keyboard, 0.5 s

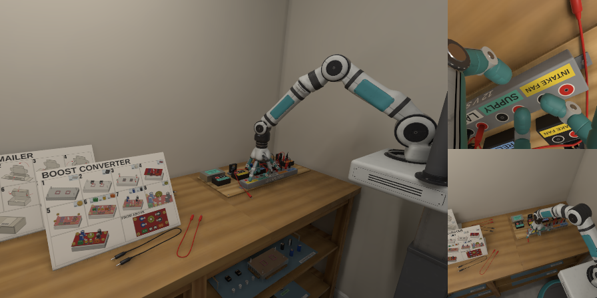R 209 478 1190, 3 100 3, -65 0 76, 39, tips 0 -30 133, 113 -37 129, 16 21 133, -16 22 133, -112 -36 130. Base. Camera 570, 1 28 96, 100 -4 0

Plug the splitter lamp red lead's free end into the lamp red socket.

> a43 f46 s88 k1 e20 j1 x3
